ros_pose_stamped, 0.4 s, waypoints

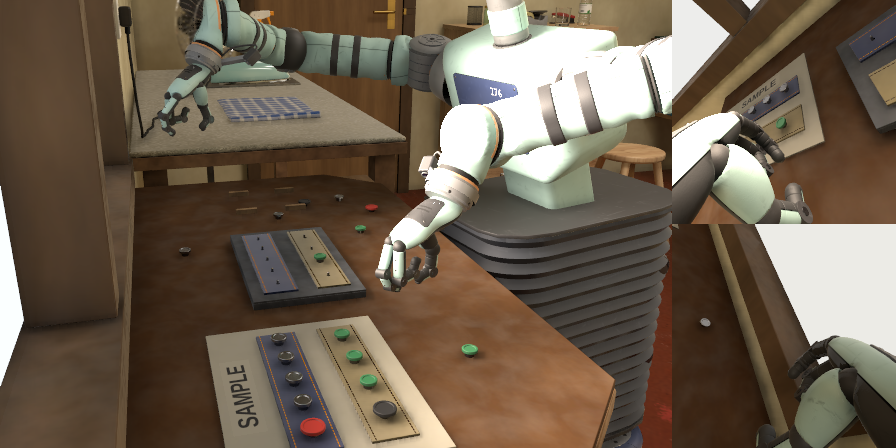R 678 -135 165, 0 0 -100, 91 42 0, 34, tips 12 8 93, 13 71 94, 6 36 62. L 533 356 55, 0 0 -100, -97 -26 0, 14, tips 14 -21 91, 14 -59 92, 6 -37 62. Base. Camera 926 990 406, -40 -85 -34, -91 42 0
right_pose: {position: {x: 0.6785, y: -0.1349, z: 0.1647}, orientation: {x: 0.541, y: 0.841, z: 0.001, w: 0.002}}
right_gripper: {position: 0.0336}
right_thumb: {thumb_x: 0.0122, thumb_y: 0.0075, thumb_z: 0.0929}
right_index: {index_x: 0.0125, index_y: 0.0712, index_z: 0.0936}
right_middle: {middle_x: 0.0056, middle_y: 0.0361, middle_z: 0.0624}
left_pose: {position: {x: 0.5327, y: 0.3555, z: 0.0553}, orientation: {x: 0.794, y: -0.608, z: 0.000, w: 0.001}}
left_gripper: {position: 0.0145}
left_thumb: {thumb_x: 0.0137, thumb_y: -0.0205, thumb_z: 0.0906}
left_index: {index_x: 0.0140, index_y: -0.0586, index_z: 0.0916}
left_middle: {middle_x: 0.0056, middle_y: -0.0365, middle_z: 0.0621}
base: {forward: 0.0000, left: 0.0000, turn_left: 0.000}

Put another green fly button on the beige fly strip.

right_pose: {position: {x: 0.6787, y: -0.1346, z: 0.1644}, orientation: {x: 0.541, y: 0.841, z: 0.001, w: 0.002}}
right_gripper: {position: 0.0339}
right_thumb: {thumb_x: 0.0123, thumb_y: 0.0074, thumb_z: 0.0929}
right_index: {index_x: 0.0122, index_y: 0.0718, index_z: 0.0939}
right_middle: {middle_x: 0.0056, middle_y: 0.0361, middle_z: 0.0625}
left_pose: {position: {x: 0.5136, y: 0.4489, z: 0.0429}, orientation: {x: 0.795, y: -0.607, z: -0.002, w: 0.000}}
left_gripper: {position: 0.0146}
left_thumb: {thumb_x: 0.0139, thumb_y: -0.0198, thumb_z: 0.0905}
left_index: {index_x: 0.0137, index_y: -0.0590, index_z: 0.0915}
left_middle: {middle_x: 0.0056, middle_y: -0.0365, middle_z: 0.0622}
base: {forward: -0.0001, left: 0.0002, turn_left: 0.000}
